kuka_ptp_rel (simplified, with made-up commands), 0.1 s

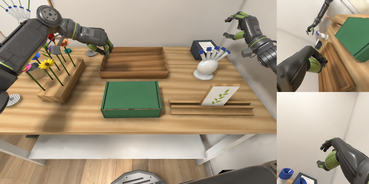R joints 30 71 -22 73 18 17 62, 615 -549 1021, 90 15 -40, 41 -6 91, 42, tips 15 19 124, 24 75 126, 6 76 125, -10 40 66, -21 39 60. L joints 82 21 -63 60 112 -70 -77, 606 18 962, 29 -31 -91, 25 94 -24, 0, tips 15 -44 122, 25 -50 126, 5 -50 125, -10 -41 61, -22 -40 54. Torso joints 322. Base. Camera 98 -18 1286, 63 -13 -77, -20 -98 0

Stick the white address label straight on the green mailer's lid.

R: PTP_REL {A1 -0.49, A2 -0.18, A3 -0.66, A4 -1.43, A5 -0.20, A6 1.45, A7 0.33}
R: GRIP(42.3)
L: PTP_REL {A1 0.00, A2 -0.01, A3 0.01, A4 -0.06, A5 0.01, A6 -0.02, A7 -0.04}
